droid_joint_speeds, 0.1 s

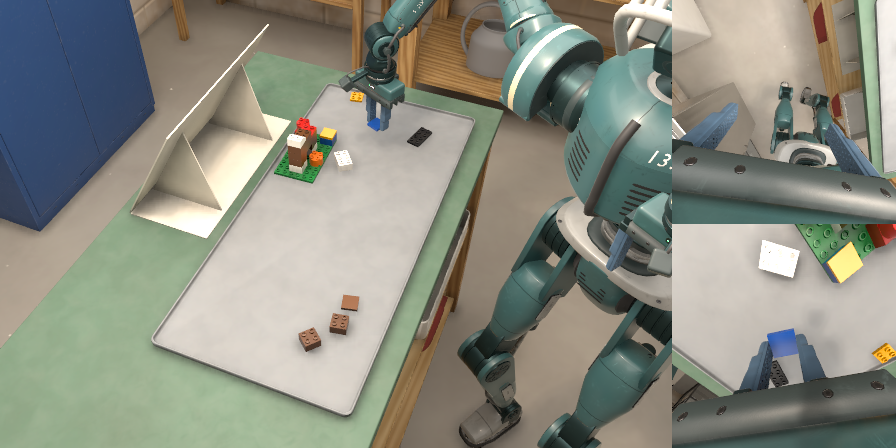R joints 31 126 -84 114 -70 38 -28, 139 -571 91, 0 1 -100, 14 -99 -1, 31. L joints -19 133 56 121 -41 90 -120, 296 192 404, 0 0 -100, 0 -100 0, 110. Torso joints 452. Base. Camera 908 391 1089, -38 -56 -74, -83 56 0

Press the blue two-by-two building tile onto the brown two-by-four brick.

[0.15, -0.44, 0.66, -0.60, 0.00, 0.85, -0.50, 1.00, 0.00, 0.01, 0.01, -0.02, 0.01, 0.01, 0.00, 0.00, -0.005, 0.000, 0.000, 0.00]
